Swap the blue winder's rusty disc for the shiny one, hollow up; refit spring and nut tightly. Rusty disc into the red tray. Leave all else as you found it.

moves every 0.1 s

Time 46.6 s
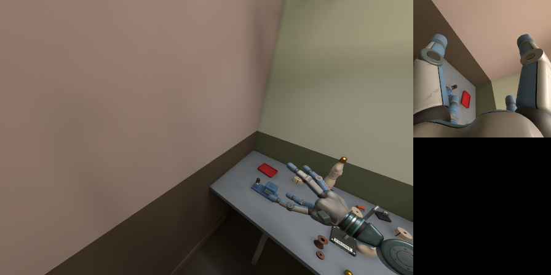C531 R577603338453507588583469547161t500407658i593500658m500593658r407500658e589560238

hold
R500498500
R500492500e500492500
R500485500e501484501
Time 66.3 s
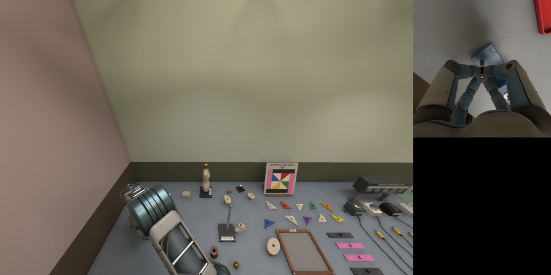C531 R418696345500600500597500524015t500483656i517500656m500517656r483500656e462589304

R500498500500445500500
R500498500500445500500
R500498500500446500500
R500498500500446500500
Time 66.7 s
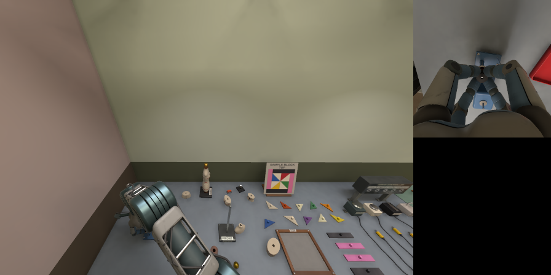C531 R418696345500600500551500586015t500483656i517500656m500517656r483500656e462588306

R500498500499445500500e501500502
R500498500499445500500
R500498500500446500500
R500498500500446500500
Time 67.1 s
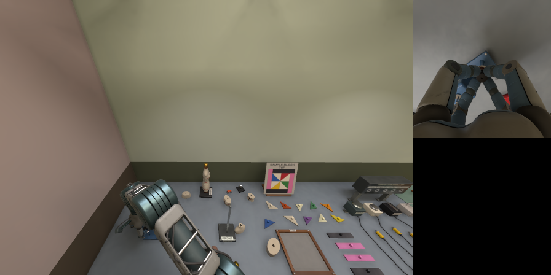C531 R418696345500600500474500596015t500483656i517500656m500517656r483500656e463588307

R500498500500445500500
R500498500500445500500
R500498500500446500500
R500498500500446500500
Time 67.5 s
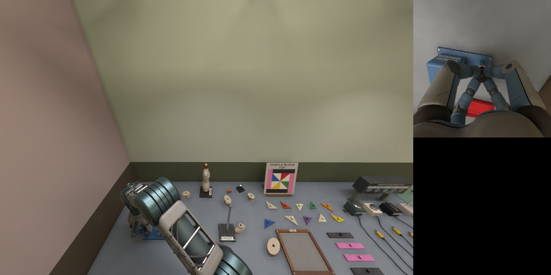C531 R418696345500600500413500549015t500483656i517500656m500516656r483500656e464588309

R501498500500445500500
R501498500500445500500
R500498500500446500500
R500498500500446500500
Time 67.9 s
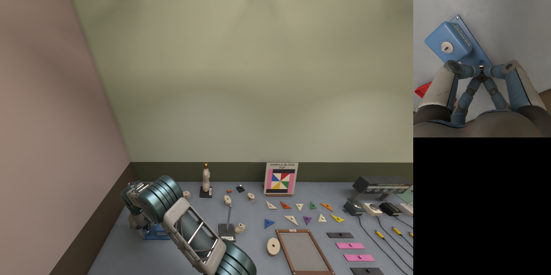C531 R418696345500600500402500481015t500483656i517500656m500516656r483500656e466588311

R500498500500445500500
R500498500500445500500
R500498500500446500500
R500498500500446500500
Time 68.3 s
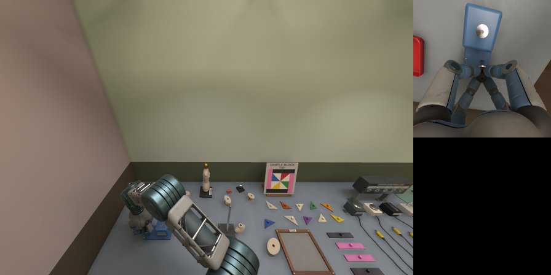C531 R418696345500600500453500412015t500483656i517500656m500517656r483500656e467589313

R500498500500445500500
R500498500501445500500e501500500
R500498500501446500500
R500498500500446500500
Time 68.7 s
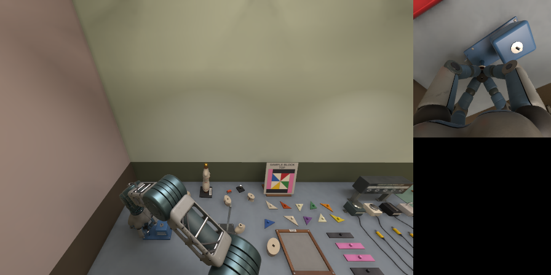C531 R418696345500600500530500405015t500483656i517500656m500517656r483500656e468589313

R500498500500447500500
R500498500500456500500
R500498500500469500500
R500498500500484501500
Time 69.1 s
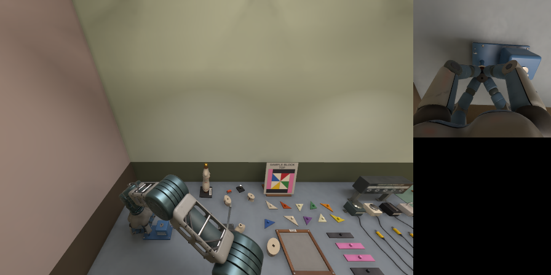C531 R418696345500600500576500436015t500483656i517500656m500517656r483500656e470590314

R500498500500494501500
hold
hold
R500498500500501500500t500520488i470499479m500470479r531499479
R500498500500502500500t500507496i489500494m500489494r511500494
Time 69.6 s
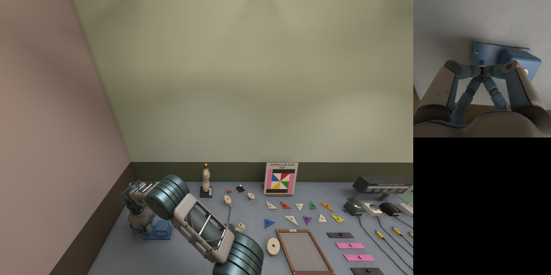C531 R418696345500600500578500437015t500483656i517500656m500517656r483500656e470590314

R500498500500505500500t500499500i501500500m500501500r499500500
R500498500500512500500t500497500i503500500m500503500r497500500
R500499500500529500500t500496500i504500500m500504500r496500500
R500500500500545500500
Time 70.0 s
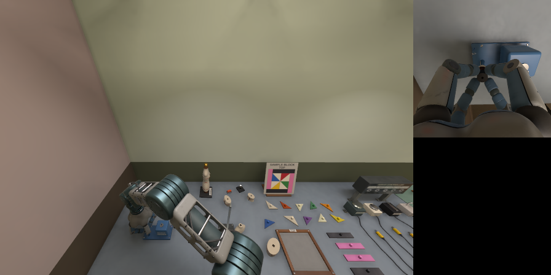C531 R418695345500600500563500422022t500480656i521500656m500521657r480500656e470590314

R501500499500552500500
R501500500500554500500t500498500i502500500m500502500r498500500
R501500500500555500500t500497501i503500501m500503501r497500501
R500500500500555500500t500497501m500503501r497500501
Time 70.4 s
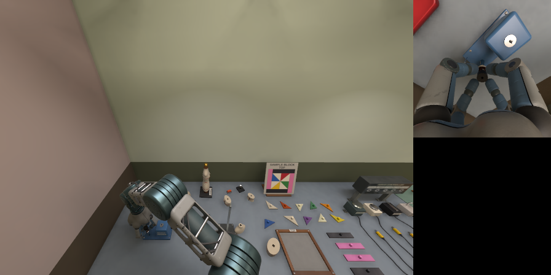C531 R418695345500600500490500401027t500477656i523500656m500523656r477500657e468589313

R500500500500554500500i502500501
R500500500500554500500
R501500500500555500500i501500500m500501500r499500500e494498495
R500500499500555500500
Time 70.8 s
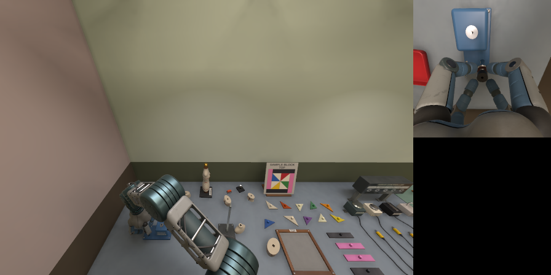C531 R418695345500600500422500438031t500475657i525500657m500525657r475500657e467588312

R500499499500554500500t500499500i501500500m500501500
R501499500500554500500
R501500501499555500500
R500500500499554500500
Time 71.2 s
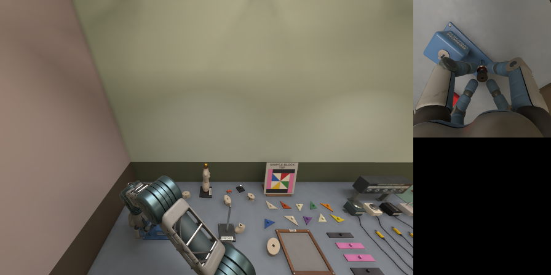C531 R418695345500600500401500512033t500474657i526500657m500526657r474500657e465587310

R500500500500554500500
R500499500500555500500
R500499500500555500500
R500500500500554500500
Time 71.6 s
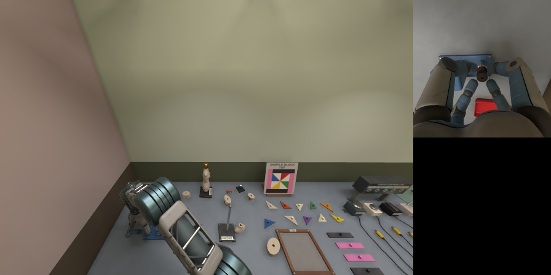C531 R418695345500600500439500580033t500474657i526500657m500526657r474500657e464587309

R500500500500554500500
R500500500500554500500
R500500500500555500500
R500500500501555500500e496501492
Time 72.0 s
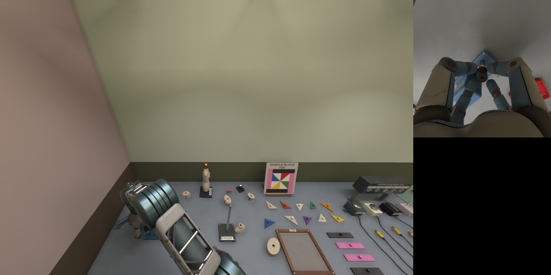C531 R418695345500600499514500599033t500474657i526500657m500526657r474500657e463588308

R500500500501554500500
R500500499500554500500
R501500500500555500500
R501499500500555500500
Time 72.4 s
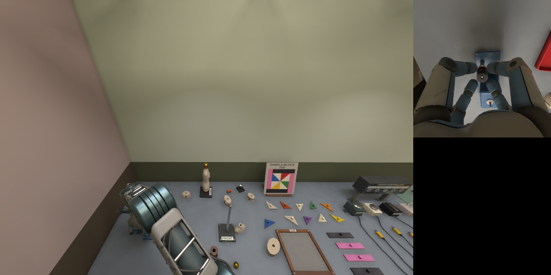C531 R418695345500600500581500559033t500474657i526500657m500526657r474500657e462589305

R500499500500554500500
R500500501500554500500
R500500500501554500500
R500500500501553500500
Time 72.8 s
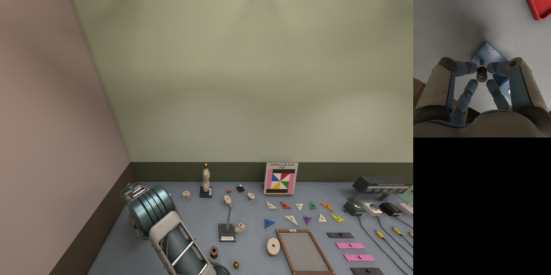C531 R418695345500600500599500484033t500474657i526500657m500526657r474500657e461589304

R500499499500543500500
R500500500500531500500t500505500i496500500m500496500r504500500
R500500500500516500500t500510500
R500500500500504500500t500504500i496500500m500496500r504500500
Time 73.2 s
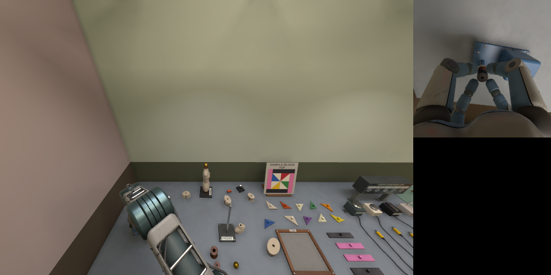C531 R418695345500600500580500441026t500479657i523500657m500523657r477500657e461590303

R501500500500496500500t500504500i496500500m500495500r504500500
R501500500500488500500t500499500i496500500r504500500
R500500500500471500500i496500500m500495500r504500500e500500499
R500500500500455500500t500504499i495500498m500495498r504500498
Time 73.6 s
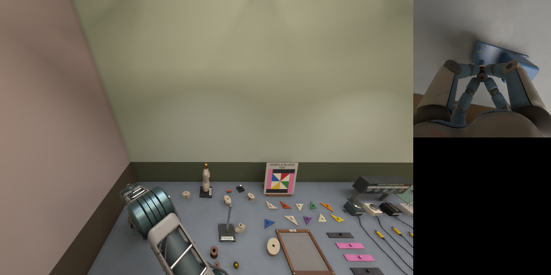C531 R418695345500600500591500458021t500480657i519500657m500519658r481500657e461590303

R500499500500447500500t500511495i485500492m500485492r515500492
R500500500500446500500t500518491i475500485m500475484r525500485
R500499500500445500500t500518490i473500483m500473483r526500484
R500499500500445500500i474500484
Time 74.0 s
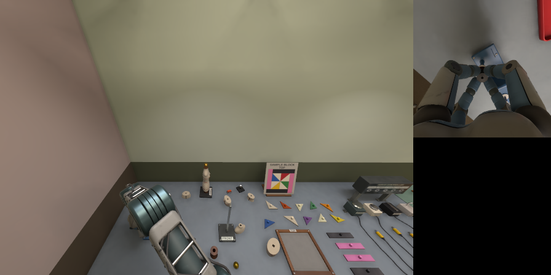C531 R418695345500600500594500534016t500483656i518500656m500517657r483500656e462589304

R500499501500445500500t500517490
R500498500500446500500
R500498500500446500500
R500498500499445500500
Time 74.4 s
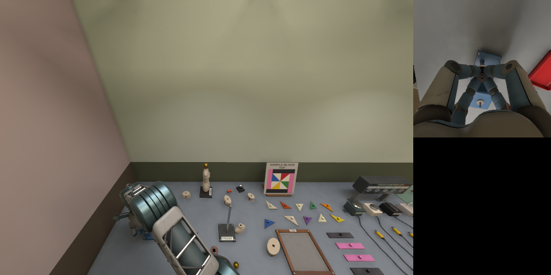C531 R418695345500600501542499591016t500483656i518500656m500517657r483500656e463588306

R500498500499445500500
R500499500500446500500
R500498500500446500500
R500498500500445500500e501500501
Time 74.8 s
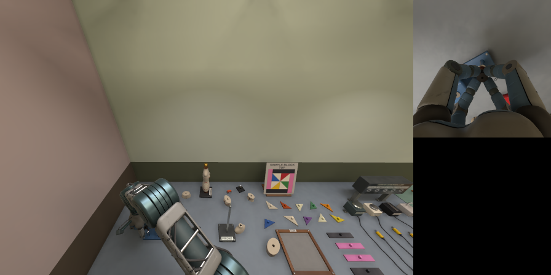C531 R418695345500600500464500593016t500483656i518500656m500518657r483500656e464587308

R500499500500445500500
R500498500500446500500
R500499500500446500500
R500499500500445500500
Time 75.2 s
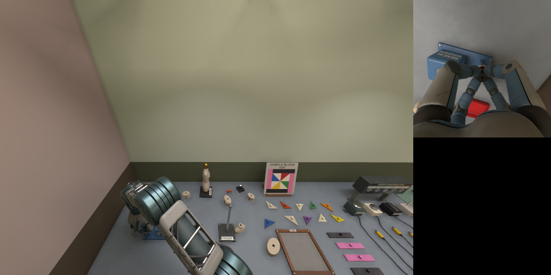C531 R418695345500600500408500540016t500483656i518500656m500517656r483500656e465587309

R500498500500445500500
R500499500500445499500
R500499500500446499500
R500499499500446500500
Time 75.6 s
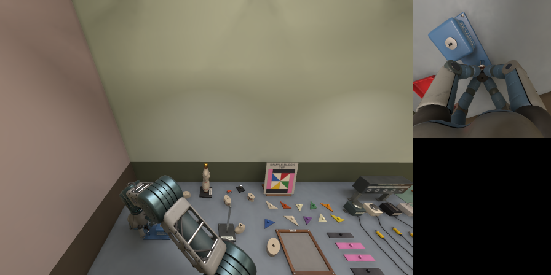C531 R418695345500600500407500462016t500483656i518500656m500517657r483500656e466588311

R500499500500445500500
R500499500500445500500
R500499500500446500500
R501499500500446500500
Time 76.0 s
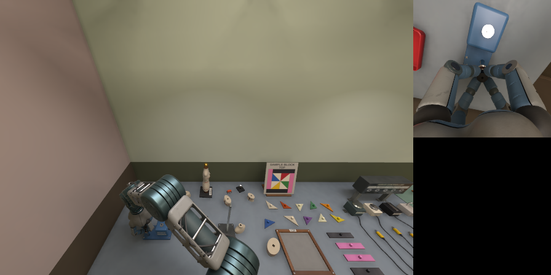C531 R418695345500600500462500407016t500483656i518500656m500517657r483500656e468589313

R501499500500445500500
R500499500500445500500
R501499500500446500500e501500501
R501499500500448500500
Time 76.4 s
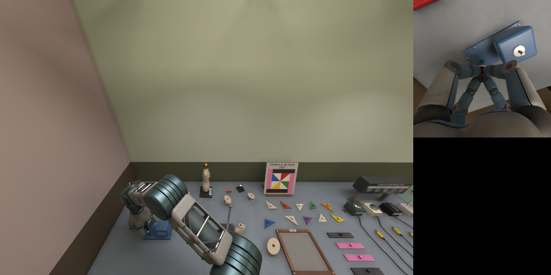C531 R418695345500600500540500408016t500483656i518500656m500517657r483500656e469589314

R500499500500457500500
R500499500500469501500
R500499500500483501500
Ri474501483r525501484
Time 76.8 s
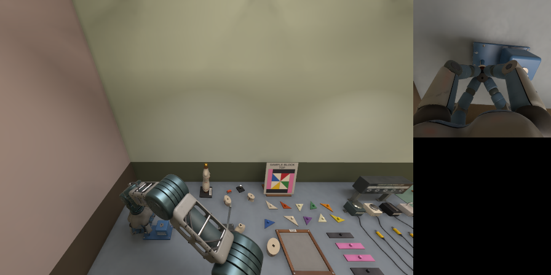C531 R418695345500600500577500437016t500483656i518500656m500517657r483500656e470590314

Rt500512494i481501489m500481489r518501490
Ri482501490m500482490r517501491
Ri482501490r517501491
Ri482501490r517501490
Ri482502490r517502490
R500498500i482502490r517502490
Ri482502490r517502490
Ri482502490r517502491
Rt500514493i479502488m501479488r520502489
Rt500515492i476502486m501476486r523502487
Rt500517490i474502483m501473483r525502484
Rt500509496i486501493m500486493r513501493
Rt500499500i501500500m500501500r499500500
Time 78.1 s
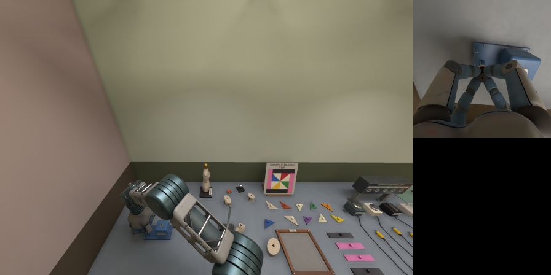C531 R418695345500600500578500437017t500482656i518500656m500518657r483500656e470590314

R501498500500503500500t500498500i502500500m500502500r498500500
R501499500500507500500t500496500i504500500m500504500r496500500
R500499500500520500500t500496500i504500500m500504500r496500500
R500499500500537500500i503500500m500503500
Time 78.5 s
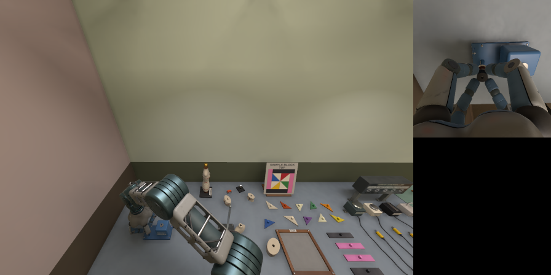C531 R418695345500600500563500422026t500478657i522500657m500522657r478500657e470589314

R500500500500549500500t500498500i502500500m500503500r497500500
R501500500500554500500t500498500i502500500
R501500499500555499500t500498501r498500501
R500500499500555499500i502500501
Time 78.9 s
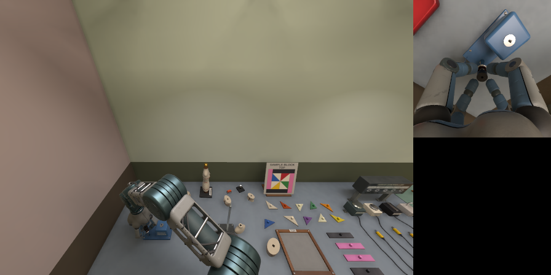C531 R418695345500600500490500401030t500475657i524500657m500525657r476500657e468588313

R500500500500555500500
R501500500500554500500m500501500r499500500
R501500500500554500500
R500500500500554500500
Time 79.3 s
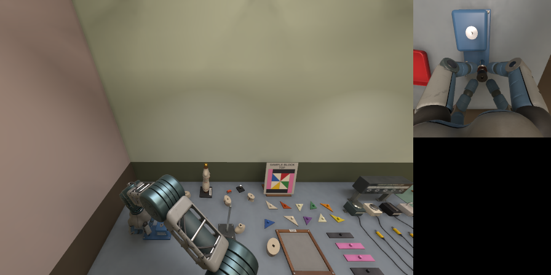C531 R418695345500600500422500437032t500475658i526500658m500525657r475500657e467588312

R500500500500555500500
R500500500500555500500
R500500500500554500500
R500499500500554500500e495499494
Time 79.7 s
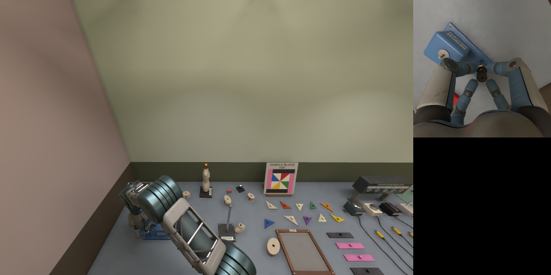C531 R418695345500600500401500512032t500475658i526500658m500525657r475500657e466587311

R500499501500555500500
R500500499500555500500
R501500500500554500500
R500500500500554500500
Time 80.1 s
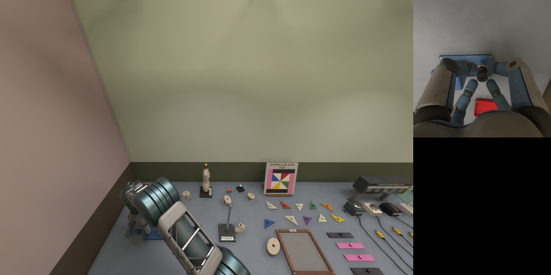C531 R418695345500600500439500579032t500475658i526500658m500525657r475500657e464587309

R500500500500554500500
R500500500501554500500
R500499500501555500500
R500499500500555500500
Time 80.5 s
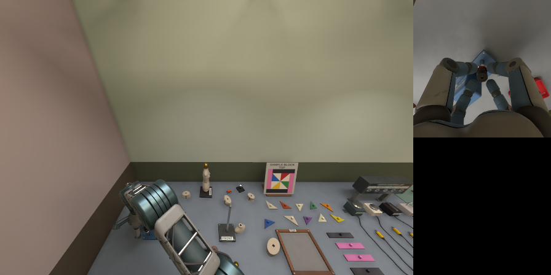C531 R418695345500600500514500599032t500475658i526500658m500525657r475500657e463588307

R500500500500554501500
R500500500500554501500
R501500500500555500500
R500500500500555500500
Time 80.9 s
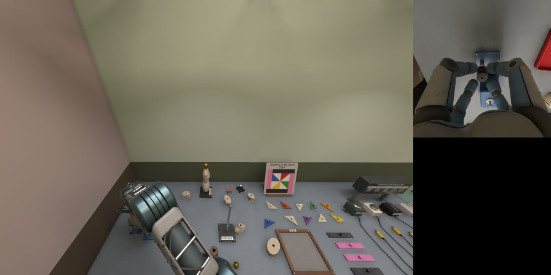C531 R418695345500600500581500559032t500475658i526500658m500525657r475500657e462588306

R500500500500554500500
R500500500500554500500e497504493
R500500500500554500500
R500500499500555500500
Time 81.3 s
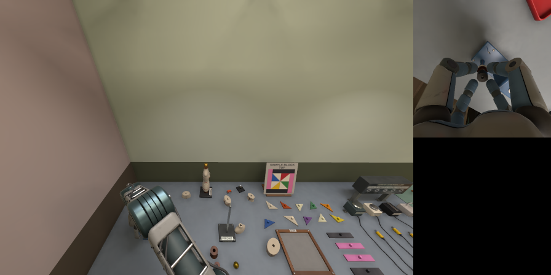C531 R418695345500600500599500484032t500475658i526500658m500525657r475500657e462590304

R501499500500549500500
R501500500500537500500
R500500500500523500500t500505500i494500500m500496500r505500500
hold
